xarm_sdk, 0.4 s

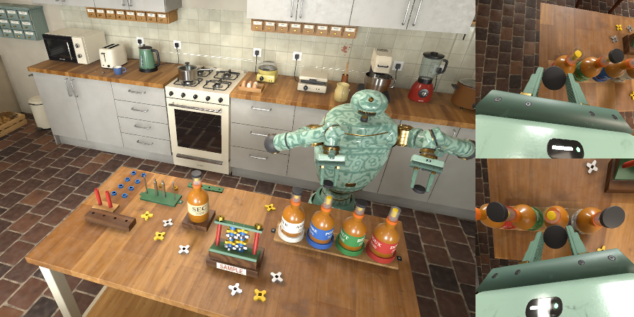R 521 -278 305, 39 -3 -92, -5 -100 1, 44. L 588 70 330, 57 -31 -77, -47 -88 1, 44. Base. Camera 1574 -705 1106, -84 4 -54, 3 100 2
right.set_servo_cartesian([521.2, -277.7, 304.5, 179.1, -23.3, -2.5])
right.set_gripper_position(344)
left.set_servo_cartesian([588.5, 69.9, 330.5, 179.3, -40.1, -27.5])
left.set_gripper_position(342)
base.move(0.0, 0.0, 0.0)

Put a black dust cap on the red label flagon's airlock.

right.set_servo_cartesian([521.3, -278.2, 304.3, 179.1, -23.3, -2.6])
right.set_gripper_position(267)
left.set_servo_cartesian([596.6, 5.1, 302.7, 179.2, -40.0, -28.0])
left.set_gripper_position(265)
base.move(-0.1, 0.1, 0.0)
